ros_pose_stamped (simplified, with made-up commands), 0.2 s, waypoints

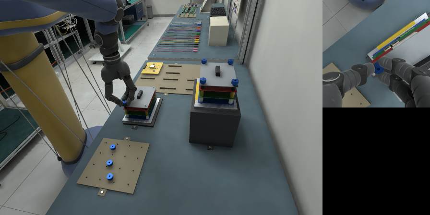R 436 -410 106, 0 0 -100, 84 54 0, 5, tips 0 -14 176, 15 14 177, -15 14 178. Base. Camera 570 -1029 538, 3 78 -62, 99 -10 -7
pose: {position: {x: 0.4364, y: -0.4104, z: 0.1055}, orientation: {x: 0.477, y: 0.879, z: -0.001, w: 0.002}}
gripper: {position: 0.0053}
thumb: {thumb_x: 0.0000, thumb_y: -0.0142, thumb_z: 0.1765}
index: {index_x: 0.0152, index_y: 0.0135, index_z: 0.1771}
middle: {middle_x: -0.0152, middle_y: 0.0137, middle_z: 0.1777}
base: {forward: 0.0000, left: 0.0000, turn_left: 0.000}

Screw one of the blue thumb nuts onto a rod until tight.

pose: {position: {x: 0.4362, y: -0.4090, z: 0.1061}, orientation: {x: 0.642, y: 0.766, z: -0.001, w: 0.001}}
gripper: {position: 0.0000}
thumb: {thumb_x: 0.0000, thumb_y: -0.0054, thumb_z: 0.1726}
index: {index_x: 0.0152, index_y: 0.0098, index_z: 0.1759}
middle: {middle_x: -0.0152, middle_y: 0.0066, middle_z: 0.1749}
